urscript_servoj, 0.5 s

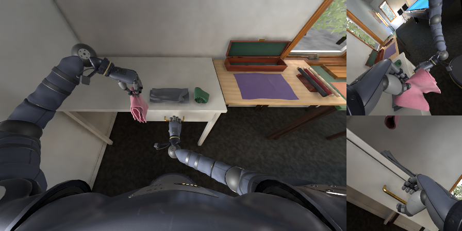R joints 14 9 -67 73 -74 -60 107, 511 6 737, 70 0 -71, 71 0 70, 42, tips 15 18 124, 21 75 125, 4 75 125, -13 76 122, -28 78 109. L joints 54 49 -43 98 103 -80 -49, 500 174 1037, 0 -14 -99, -3 99 -14, 4, tips 17 -32 125, 20 -51 126, 3 -50 126, -13 -47 121, -28 -49 109. Torso joints 739. Base. Head 0 57. Camera 120 1 1438, 54 0 -84, 0 -100 0
servoj([0.2371, 0.1504, -1.1703, 1.2705, -1.2987, -1.0484, 1.8710]) # right
rq_move(143) # right
set_thumb([0.015, 0.018, 0.124]) # right
set_index([0.021, 0.075, 0.125]) # right
set_middle([0.004, 0.075, 0.125]) # right
set_ring([-0.013, 0.076, 0.122]) # right
set_little([-0.028, 0.078, 0.109]) # right
servoj([0.9420, 0.8493, -0.7556, 1.7159, 1.8022, -1.3971, -0.8466]) # left
rq_move(245) # left
set_thumb([0.017, -0.032, 0.125]) # left
set_index([0.020, -0.051, 0.126]) # left
set_middle([0.003, -0.050, 0.126]) # left
set_ring([-0.013, -0.047, 0.121]) # left
set_little([-0.028, -0.049, 0.109]) # left
set_torso([0.739])
set_base([0.000, 0.000, 0.0000])
set_head([-0.0006, 0.9945])

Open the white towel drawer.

servoj([0.3243, 0.0587, -1.1801, 0.9808, -1.3536, -0.9866, 2.0583]) # right
servoj([0.9424, 0.8494, -0.7556, 1.7185, 1.8023, -1.3968, -0.8441]) # left
rq_move(255) # left
set_thumb([0.017, -0.053, 0.118]) # left
set_index([0.019, -0.038, 0.121]) # left
set_middle([0.004, -0.044, 0.123]) # left
set_ring([-0.013, -0.048, 0.121]) # left
set_base([0.000, 0.000, -0.0002])
